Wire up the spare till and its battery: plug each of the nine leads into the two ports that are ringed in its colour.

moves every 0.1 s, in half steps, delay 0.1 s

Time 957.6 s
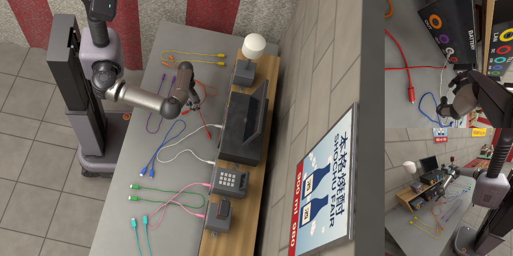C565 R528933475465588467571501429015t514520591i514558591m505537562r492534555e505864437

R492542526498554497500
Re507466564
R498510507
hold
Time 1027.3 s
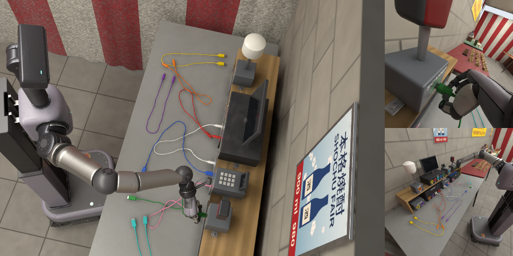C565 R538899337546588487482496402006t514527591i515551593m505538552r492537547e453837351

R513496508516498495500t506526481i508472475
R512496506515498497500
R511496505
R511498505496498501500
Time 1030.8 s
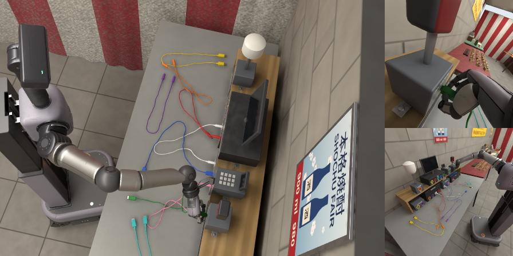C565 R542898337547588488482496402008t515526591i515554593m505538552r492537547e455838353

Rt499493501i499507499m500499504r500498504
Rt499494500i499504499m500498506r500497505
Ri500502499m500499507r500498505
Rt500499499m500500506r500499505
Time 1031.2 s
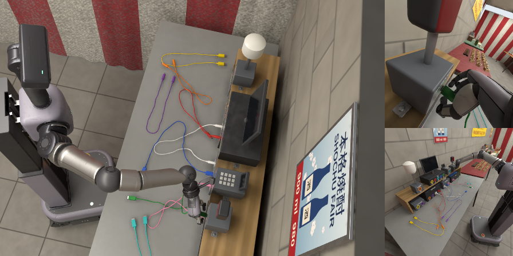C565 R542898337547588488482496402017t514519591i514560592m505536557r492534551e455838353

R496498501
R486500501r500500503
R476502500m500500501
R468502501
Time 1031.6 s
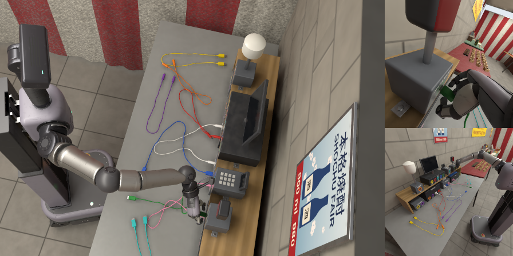C565 R540898337547588488482496402017t514519590i514560592m505537562r492534555e454837352

R466502500m500500501
hold
R484500502
hold
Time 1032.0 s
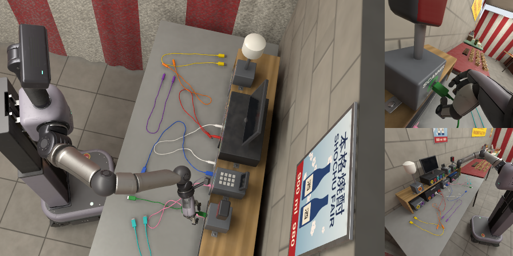C565 R536899337547588488482496402017t514519590i514560592m505537562r492534555e451836349

hold
hold
R498502504
R499506506t500504500i500495499
R499508506
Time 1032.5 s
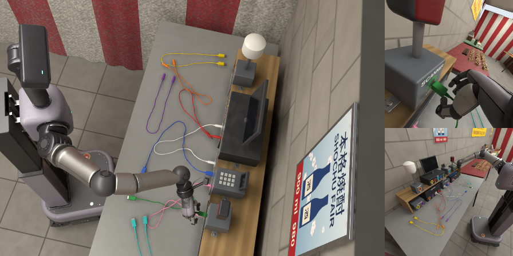C565 R536899337547588488482496402017t514519590i514560592m505537562r492534555e451836349

Ri501495500
Rt500503500i500495500
Ri500495500
Rt500502500i500495500
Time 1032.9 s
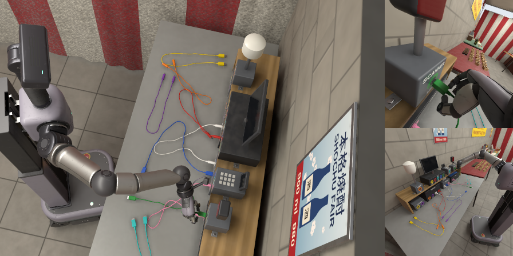C565 R536900338547588488482496402009t514523590i515554592m505537562r492534555e451837349

Rt500497500i501495500
Ri501495500
Rt500501499i500499499
Rt500505499i500498498m500500498r500500499
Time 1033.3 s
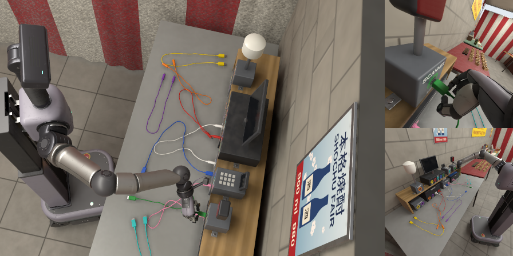C565 R536900337547588488482496402009t514522590i516548592m505537562r492534555e451837349

Rt501506499m500500497r500500497
Ri501496498
Rt501504499m500500497
Ri501495498m500500497r500500498
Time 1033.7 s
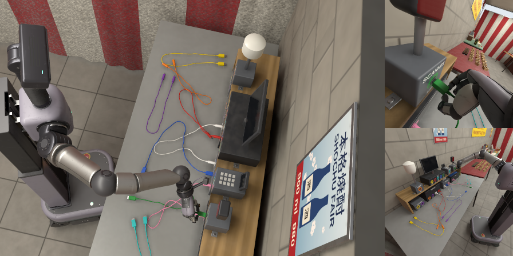C565 R536900338547588488482496402006t514525590i515549591m505537560r492534553e451837349

Rt501504498r500500498
Rm500500497r500500498
Rt501505498r500500498
Rt501507497i501493497m500500498r500500498
R500492500t502514493i503487493r500501498
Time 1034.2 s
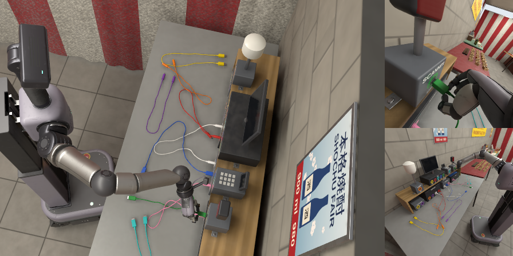C565 R536900338547588488482496402005t514525591i515548591m505537556r492534550e451837349

R502488499t504521488i504483487
R508488501t505526483i506478482m500501499
R515490504t506526482i506477480m500501498r500501499
R521492509t506521486i505481486
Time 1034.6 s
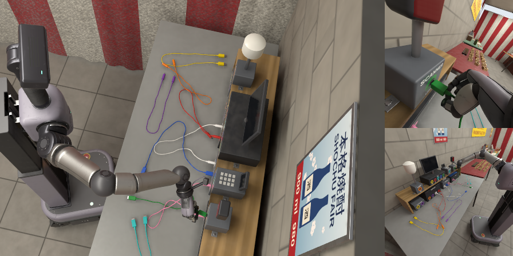C565 R536899337547588488481496402000t512534587i517542588m505537554r492535548e451837349

R525494511t507521486i505480485r500501499
Rt507521485i505480484
Rt508522484i505479482
Rt509522483i505480482
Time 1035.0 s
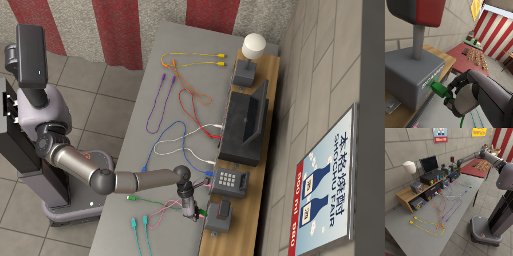C565 R537898337547588488481496402000t511541585i518535584m506538553r492536547e452837351

Rt508519486i504484487
Rt509519486i504485489
Rt509517487i503488491
Rt510515489i502493495
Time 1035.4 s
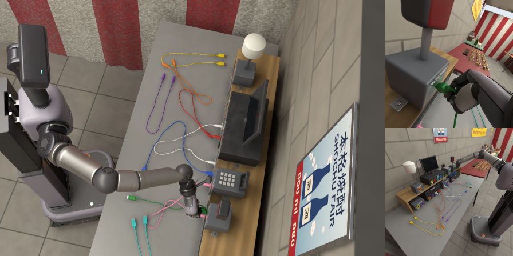C565 R539898338547588488482496402000t510547583i520524578m506538553r492536547e453837352

Ri500499501
Rt508512490
R500500503i500499500
R498500501i501499498
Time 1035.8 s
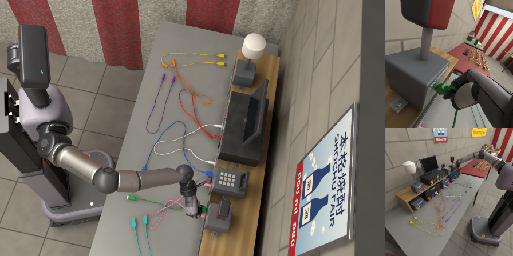C565 R539898338547588488482496402000t511551583i520522578m505538553r492536547e453837352

Ri501498498
hold
hold
hold
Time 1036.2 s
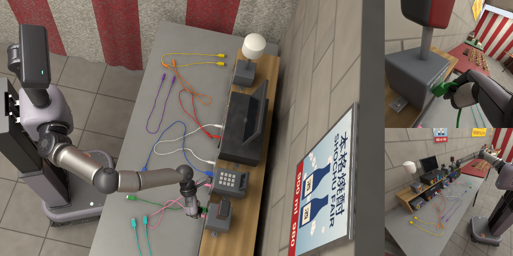C565 R539899338547588488482496402000t511551584i520522578m505538553r492536547e453837352

hold
hold
hold
Ri500499499
Rt505503498i498509508m500500501r500499501
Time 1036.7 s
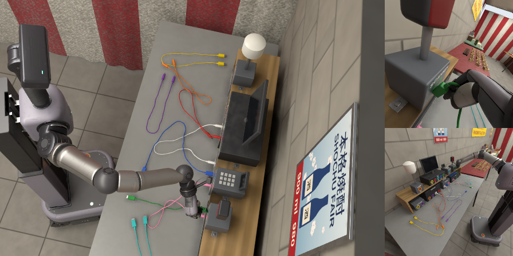C565 R539899338547588488482496402000t511551584i520522578m506538553r492536547e453837352

Rt502481510i494532518m500499505r500498505
Rt500459513i493545519m500498508r500499506
Rt501457511i493551515m500499505r500500506
Rt503465506i495541507r500499504
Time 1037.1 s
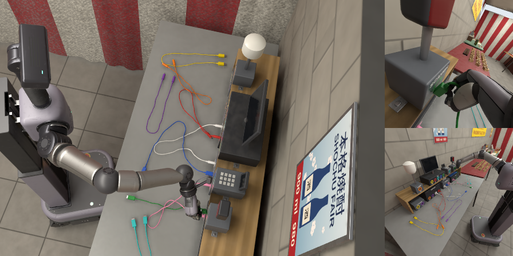C565 R539899338547588488482496402000t509530595i515549595m506537559r492534552e453837352

Rt501480499i499516499m500500503
Rt501488498i500503499
R497494502t503492498
R491480504
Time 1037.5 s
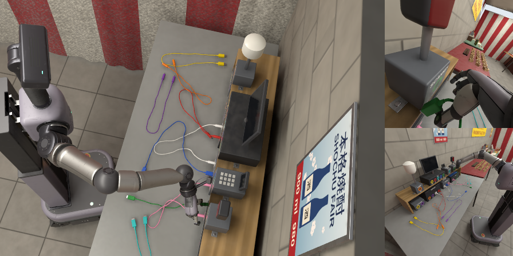C565 R539899338547588488482496402041t511502596i512575596m506536562r492533555e453837352

R484464505t503498499
R476450505t500503501
R469442508t499504501
R455444510t499504501
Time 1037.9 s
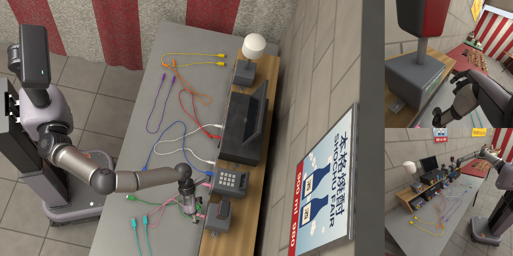C565 R537894338547588488482496402042t513501595i512575596m506536562r492533555e451835350

R436450514
R407464518t500501500
R385476522
R385486522
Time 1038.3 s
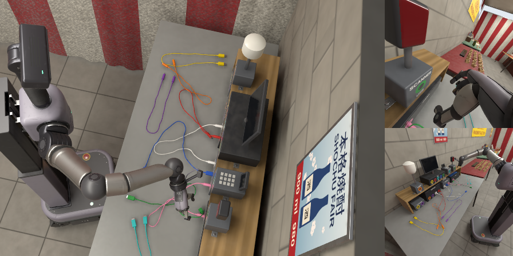C565 R524886341547588488482496402039t513504596i512575596m506537562r492533555e441830342

R401492520
R435496516
hold
hold
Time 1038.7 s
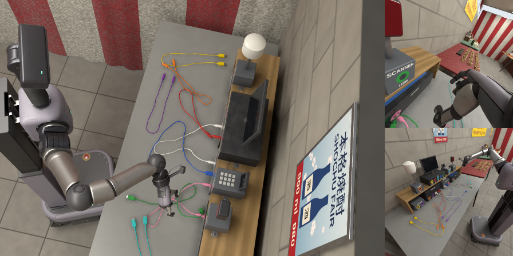C565 R513885343547587488482496402039t513504596i512575596m506537562r492533555e433832336

R495500504
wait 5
R500498503
hold
hold
R500500503e500486507
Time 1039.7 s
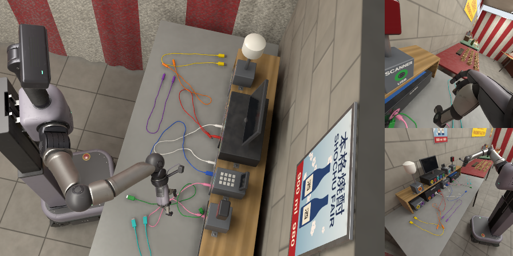C565 R512885344547588488482496402039t513504596i512575596m506537562r492533555e433832335

Re501460522
R500498503e502434540
Re501414559
Re501408573
